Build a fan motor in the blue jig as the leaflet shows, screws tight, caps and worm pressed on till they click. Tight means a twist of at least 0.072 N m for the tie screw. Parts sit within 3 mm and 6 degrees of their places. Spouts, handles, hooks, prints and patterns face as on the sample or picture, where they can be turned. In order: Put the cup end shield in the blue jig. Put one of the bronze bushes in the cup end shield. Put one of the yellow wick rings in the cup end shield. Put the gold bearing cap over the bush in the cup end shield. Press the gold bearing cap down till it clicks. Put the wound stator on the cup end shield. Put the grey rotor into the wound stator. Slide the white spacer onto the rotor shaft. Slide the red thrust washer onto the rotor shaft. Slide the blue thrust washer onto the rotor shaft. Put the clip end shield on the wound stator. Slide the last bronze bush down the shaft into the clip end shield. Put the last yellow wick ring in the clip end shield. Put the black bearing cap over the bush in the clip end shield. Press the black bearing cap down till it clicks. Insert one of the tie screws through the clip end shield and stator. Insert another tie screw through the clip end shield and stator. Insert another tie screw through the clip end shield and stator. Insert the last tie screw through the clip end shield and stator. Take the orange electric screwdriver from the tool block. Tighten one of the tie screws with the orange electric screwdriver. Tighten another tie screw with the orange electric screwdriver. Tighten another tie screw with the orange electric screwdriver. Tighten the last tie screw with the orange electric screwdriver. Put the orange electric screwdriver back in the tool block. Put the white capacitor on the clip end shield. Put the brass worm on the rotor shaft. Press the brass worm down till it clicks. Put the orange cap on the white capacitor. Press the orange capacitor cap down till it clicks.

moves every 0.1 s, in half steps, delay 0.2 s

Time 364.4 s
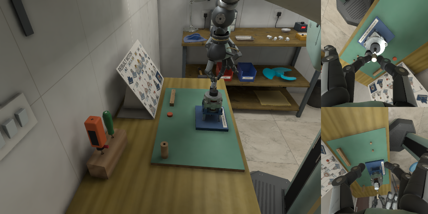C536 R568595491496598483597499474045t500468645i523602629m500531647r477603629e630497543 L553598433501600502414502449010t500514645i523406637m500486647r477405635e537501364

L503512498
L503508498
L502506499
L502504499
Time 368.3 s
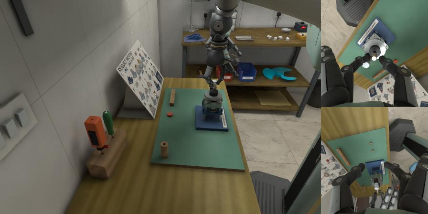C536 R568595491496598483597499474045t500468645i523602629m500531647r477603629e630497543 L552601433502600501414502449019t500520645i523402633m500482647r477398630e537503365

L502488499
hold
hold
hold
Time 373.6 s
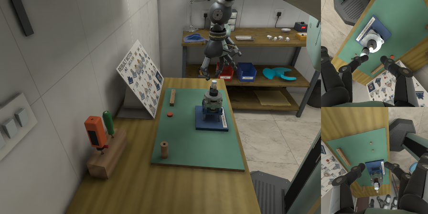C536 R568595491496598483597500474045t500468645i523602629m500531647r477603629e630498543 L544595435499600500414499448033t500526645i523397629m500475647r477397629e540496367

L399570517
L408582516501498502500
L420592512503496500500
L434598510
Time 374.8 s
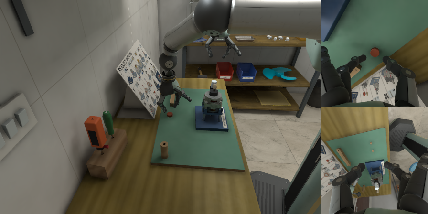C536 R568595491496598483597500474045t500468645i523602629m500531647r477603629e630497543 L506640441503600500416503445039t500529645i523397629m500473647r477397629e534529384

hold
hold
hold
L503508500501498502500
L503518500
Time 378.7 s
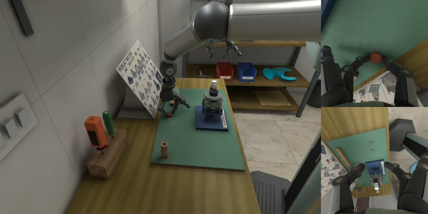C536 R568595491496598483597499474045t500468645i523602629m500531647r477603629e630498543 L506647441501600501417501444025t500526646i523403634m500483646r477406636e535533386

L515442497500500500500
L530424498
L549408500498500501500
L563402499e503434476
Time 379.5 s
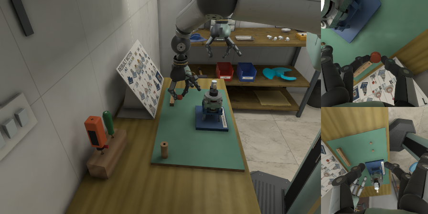C536 R568595491496598483597499474045t500468645i523602629m500531647r477603629e630497543 L522617442500600500417500445025t500525645i523404635m500482646r477406637e535512376

L593426500498500501500e515452504
L589440498498500501500e521444512
L584454497e523450518
L569474498e514474517
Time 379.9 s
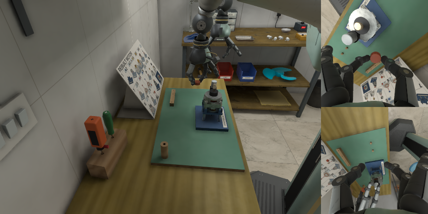C536 R568595491496598483597499475045t500468645i523602629m500531647r477603629e630497543 L541601443498600499416498445025t500525645i523404635m500482646r477406637e539500375

L549498500499500498500
L529512499
L513516498
L505512497
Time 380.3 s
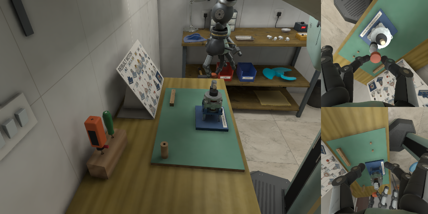C536 R568595491496598483597500475045t500468645i523602629m500531647r477603629e630497543 L554597443498600498416497445025t500525645i523404635m500482646r477406637e540497378

hold
hold
L502500499
hold
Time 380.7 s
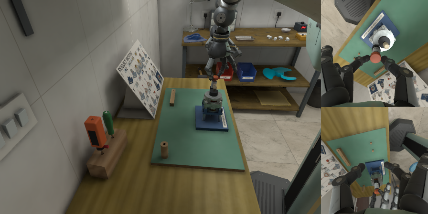C536 R568595491496598483597499475045t500468645i523602629m500531647r477603629e630497543 L555599443498600498416497445025t500525645i523404635m500482646r477406637e540498379

hold
hold
hold
hold
hold
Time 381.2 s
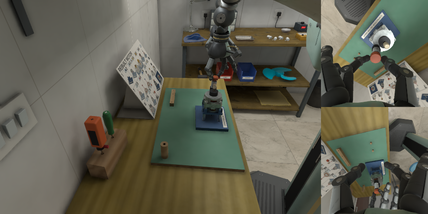C536 R568595491496598483597499474045t500468645i523602629m500531647r477603629e630497543 L555599443498600498416497445025t500525645i523404635m500482646r477406637e540498379

L502498496
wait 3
L499504496500500503500
L501510494
L502512496500500503500
L500510497
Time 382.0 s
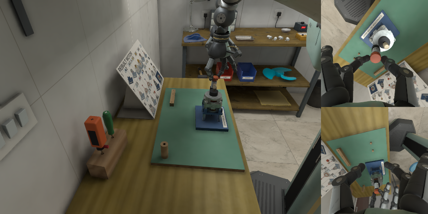C536 R568595491496598483597499474045t500468645i523602629m500531647r477603629e630497543 L555600442497600498416496445025t500525645i523404635m500482646r477406637e540499379

L500508497
L500506497
hold
hold
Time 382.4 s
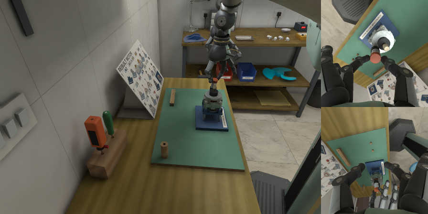C536 R568595491496598483597499474045t500468645i523602629m500531647r477603629e630497543 L555602442496600498416496445025t500525645i523404635m500482646r477406637e539500380

L503498498
hold
hold
hold
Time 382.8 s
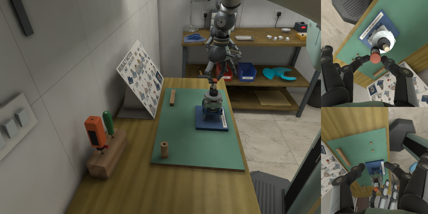C536 R568595491496598483597499474045t500468645i523602629m500531647r477603629e630497543 L555603442496600498416496445025t500524645i523404635m500482646r477406637e539500380

Lt500499500m500502500r500498498
Lt500501500m500501500r500499500
Lm500499500
Lt500501500
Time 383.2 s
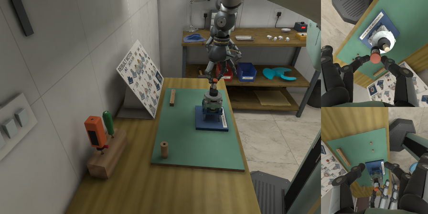C536 R568595491496598483597499474045t500468645i523602629m500531647r477603629e630497543 L555603442496600498416496445025t500525645i523404635m500482647r477407637e539500380

Lt500501500m500499500r500499500
Lt500502500m500498500
Lt500504500m500496500
Lt500503500i500498499m500495500r500498499
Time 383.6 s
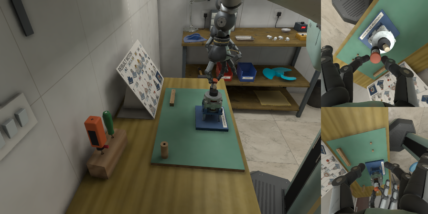C536 R568595491496598483597499474045t500468645i523602629m500531647r477603629e630497543 L555603442496600498416496445027t500526646i523404635m500481647r477406636e539500380

Lt500500499i500496497r500494495
Li500495496m500497500
L502494499i500496496r500493494
L502488499t500499500i500497497
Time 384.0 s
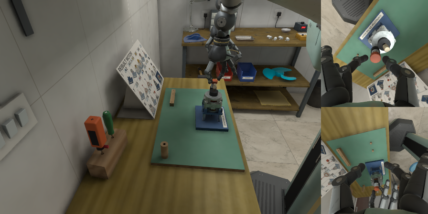C536 R568595491496598483597499474045t500468645i523602629m500531647r477603629e630497543 L555603442496600498416496445034t500528645i523402633m500476647r477404635e539500380

L500482497i500498498
L502482496r500498498
L502486496
hold
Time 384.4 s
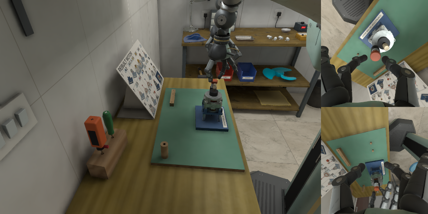C536 R568595491496598483597499474045t500468645i523602629m500531647r477603629e630497543 L555600442496600498416496445034t500527645i523398629m500475647r477398630e540498379

Li500499500
hold
L502498499
hold
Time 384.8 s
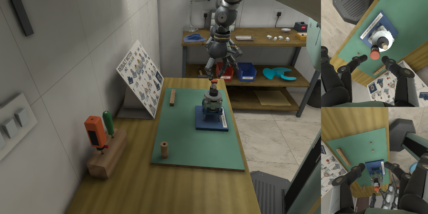C536 R568595491496598483597499474045t500468645i523602629m500531647r477603629e630497543 L555599442496600498416496445034t500527645i523397629m500475647r477398629e540498379

L502498499
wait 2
L502500499t500496500m500504500
L502502499t500495500m500506500
Lt500495500
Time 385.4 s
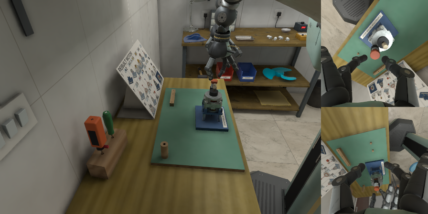C536 R568595491496598483597499474045t500468645i523602629m500531647r477603629e630497543 L555599442496600498416496445033t500526645i523397629m500475647r477397629e540498379

Lt500495500m500506500
L502500496t500495500m500506500
L502500496502500499500t500495500m500506500
L500500497t500495500m500506500
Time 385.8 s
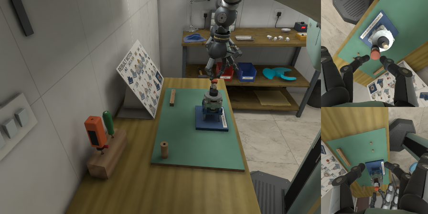C536 R568595491496598483597499474045t500468645i523602629m500531647r477603629e630497543 L555599442496600498416496445020t500521645i523397629m500483647r477397629e540498379

L499500496502500499500t500495500m500506500
Lt500495500m500506500
L500500497502500499500t500495500m500506500
L500500497t500495500m500506500
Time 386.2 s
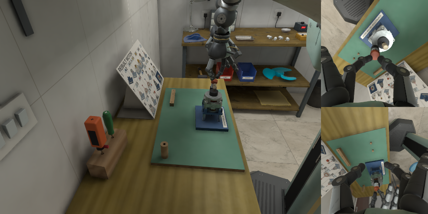C536 R568595491496598483597499474045t500468645i523602629m500531647r477603629e630497543 L555600442497600499416497445008t500515645i523397629m500489647r477397629e539499378

L502500496500500497500t500495500m500505499
L502500496t500495500
L500500497t500495500
L500502497502500499500t500497499m500506498
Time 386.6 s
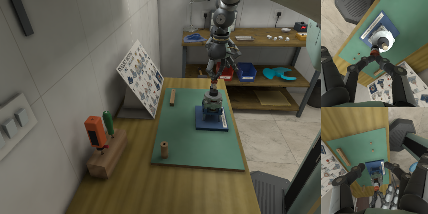C536 R568595491496598483597499474045t500468645i523602629m500531647r477603629e630497543 L555600442499600499416499446000t500510645i523397629m500494647r477397629e539499377

L500504497t500494497i500505504m500511495r500506505
L503508498t500497498i500507506m500507497
L503512498r500506505
L503518498t500493497i500505504m500513494r500506504
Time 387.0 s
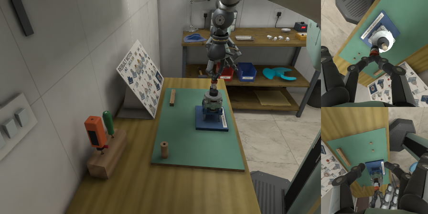C536 R568595491496598483597500474045t500468645i523602629m500531647r477603629e630497543 L554600442499600500416499445000t500508644i523401632m500495647r477401632e539500376

L503522498t500481490i500503502m500529482r500506504
L503524498t500471482i500503502m500540468r500507505
L503526498t500470481i500505504m500540467r500506504
L505526497t500471482i500507504m500540468r500507504
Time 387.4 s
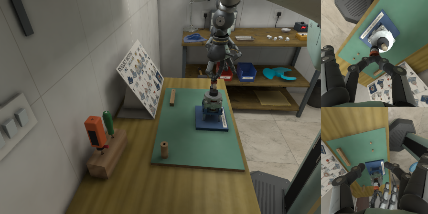C536 R568595491496598483597500475045t500468645i523602629m500531647r477603629e630497543 L554601442498600500416499445000t500508644i523406636m500498645r477408637e538501376

Lt500472483i500507504r500507504
L506524498i500504502r500507504
Li500506503r500506503
Li500507504r500506503
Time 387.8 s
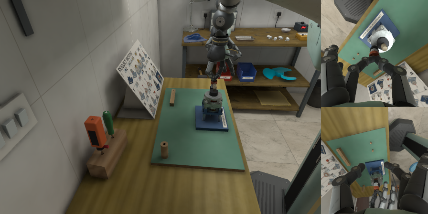C536 R568595491496598483597500475045t500468645i523602629m500531647r477603629e629498543 L554601442498600500416498445000t500508643i523413641m500497645r477416642e538501377

hold
Li500504502m500539469
L505516497t500481489i500496498m500529480r500495498
L505506497t500498498i500487492m500505496r500484491e500500500
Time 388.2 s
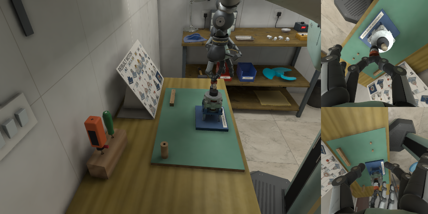C536 R568595491496598483597500474045t500468645i523602629m500531647r477603629e629498543 L554601442498600500416498445000t500508643i523420644m500497645r477421644e538501377

L506498498t500510501i500482489m500487501e502494499
L506488498t500511502i500483488m500485502r500485490
L505480497i500488491r500488491
L502478496
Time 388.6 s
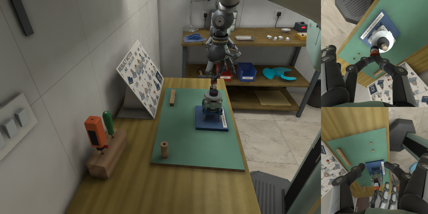C536 R568595491496598483597499474045t500468645i523602629m500531647r477603629e630498543 L554601442499600500416499446006t500514644i523403634m500489645r477406636e539499376

L502486496
hold
hold
hold
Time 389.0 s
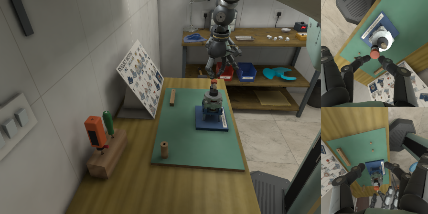C536 R568595491496598483597500474045t500468645i523602629m500531647r477603629e630497543 L555598441499600500416499446019t500519645i523398630m500483647r477398630e539498375

hold
hold
L500486490501502502500t500504500m500497500
L499474478501506502500t500507500m500493500
L495470447503512500500t500510500m500490500
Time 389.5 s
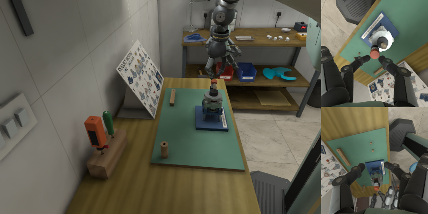C536 R568595491496598483597499475045t500468645i523602629m500531647r477603629e630497543 L555597441499600500416499446019t500519645i523398630m500482647r477398630e540497374

L486470414504520502500t500511500m500489500
L483478392507530503500t500512500m500488500e511494373
L480486382508538501500t500510500m500491500e519506354
L481494379508542501500e528524346
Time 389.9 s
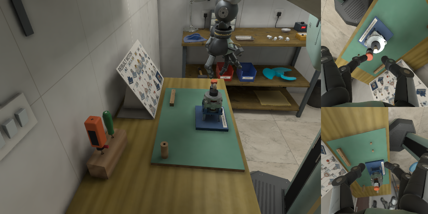C536 R568595491496598482597499474045t500468645i523602629m500531647r477603629e630498543 L552591428497600503410499456039t500529645i523398630m500472647r477398630e541494354

L483498382510544503500e541542346
L483504385510542503500e554556352
L481508386508540501500e566568361
L483510397507534500500e569570386
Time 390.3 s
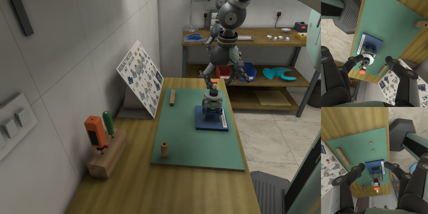C536 R568595491496598483597499475045t500468645i523602629m500531647r477603629e630498543 L548590402498599511401499487054t500537645i523398630m500465647r477398630e551503319

L485512410504528499500
L488512430503518500500
L491512450501510502500
L495510472498506501500
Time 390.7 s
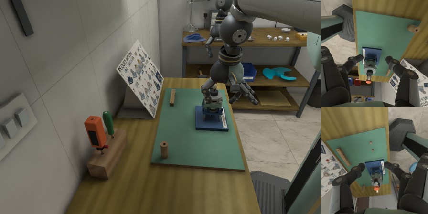C536 R568595491496598483597499474045t500468645i523602629m500531647r477603629e630498543 L545593380502599517401500511054t500537645i523398630m500465647r477398630e565518298

L497508485498504501500
L500506493
hold
hold
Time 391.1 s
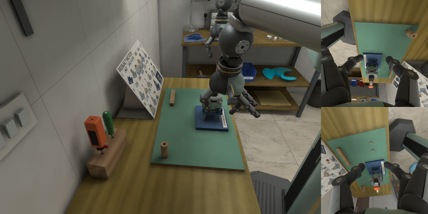C536 R568595491496598483597499474045t500468645i523602629m500531647r477603629e630498543 L543596374502599517401499515054t500537645i523398630m500465647r477398630e568522295

hold
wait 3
L503498505
hold
hold
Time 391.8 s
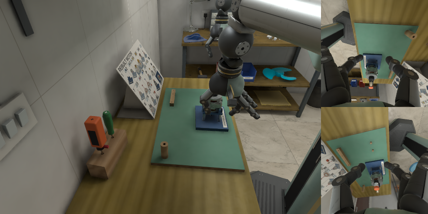C536 R568595491496598483597499475045t500468645i523602629m500531647r477603629e630498543 L543596373502599516401499515054t500537645i523398630m500465647r477398630e568522295

hold
hold
hold
hold
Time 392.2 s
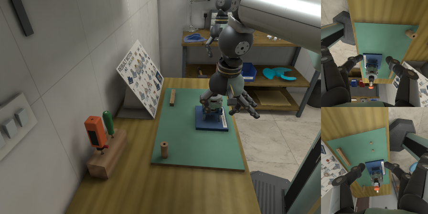C536 R568595491496598483597499474045t500468645i523602629m500531647r477603629e630498543 L543596374502599516401499515054t500537645i523398630m500465647r477398630e568522295

hold
hold
hold
hold
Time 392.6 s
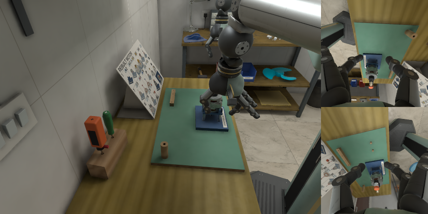C536 R568595491496598483597499474045t500468645i523602629m500531647r477603629e630498543 L543596374502599516401499515054t500537645i523398630m500465647r477398630e568522295

hold
hold
hold
hold
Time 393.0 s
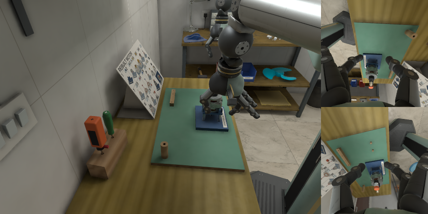C536 R568595491496598483597499474045t500468645i523602629m500531647r477603629e630498543 L543596374502599516401499515054t500537645i523398630m500465647r477398630e568522295

done
